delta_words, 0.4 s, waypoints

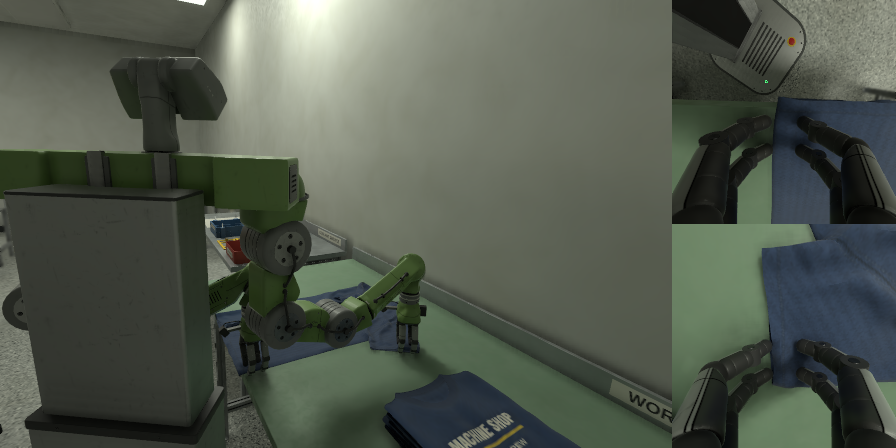R 233 599 982, 0 100 0, 8 0 100, 26, tips 19 -20 147, 18 22 146, -18 22 146, -18 -22 146. L -211 599 867, 0 100 0, -49 0 87, 27, tips 18 21 147, 18 -22 146, -18 -20 146, -18 21 146. Base. Camera 1435, 1 22 98, 100 -3 0

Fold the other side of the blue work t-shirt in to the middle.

R right 1 down 1 away 5 tipaway 0 close 13t500508500i500495501m500494501r500506501 L left 3 down 2 away 5 tipaway 0 close 13t500492500i500506500m500507500r500495500 B500500500
